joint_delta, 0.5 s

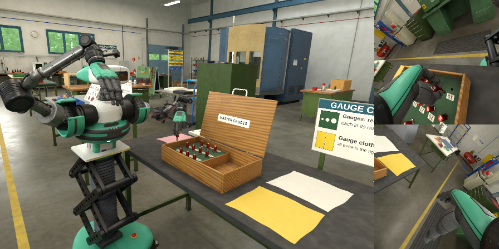R joints 144 52 -88 96 -84 98 -135, 470 -210 441, 0 0 -100, 100 0 0, 96, tips 15 -12 123, 21 106 124, 4 106 125, -13 107 122, -28 104 102. L joints 141 119 -109 137 110 -85 -29, 303 314 168, 0 0 -100, -57 82 0, 7, tips 15 -34 124, 23 -52 124, 6 -60 126, -11 -43 56, -22 -42 51. Torso joints 224. Base. Camera 1242 -667 573, -64 73 -25, 75 66 3

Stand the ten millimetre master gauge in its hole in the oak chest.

R500500500499500500499500 L465509412518444572441493t499485495i500501500m499514493r501500500l501501500 B500500500
